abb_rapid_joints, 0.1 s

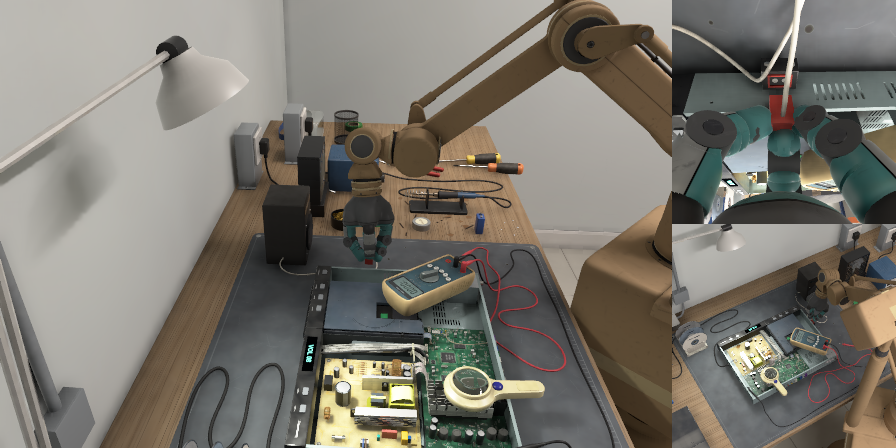R joints -38 54 131 19 97 -158, 475 437 862, -29 17 -94, -92 -32 23, 4, tips 0 -19 119, 14 8 121, -2 1 112. Torso joints 78. Camera -170 1083 1471, 65 -56 -51, -65 -76 0
MoveAbsJ [-38.1,53.8,131.2,18.8,97.1,-157.9], vmax, fine, tool0;
g_MoveTo 4.4;
Set_thumb [0.0,-19.2,118.7];
Set_index [13.9,8.0,121.4];
Set_middle [-2.1,1.2,112.2];
Set_torso [77.5];

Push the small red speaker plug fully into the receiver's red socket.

MoveAbsJ [-38.5,55.0,132.3,18.6,97.1,-157.7], vmax, fine, tool0;
g_MoveTo 0.0;
Set_thumb [0.0,-8.0,111.6];
Set_index [-2.3,-1.1,108.4];
Set_middle [-0.4,0.8,110.8];
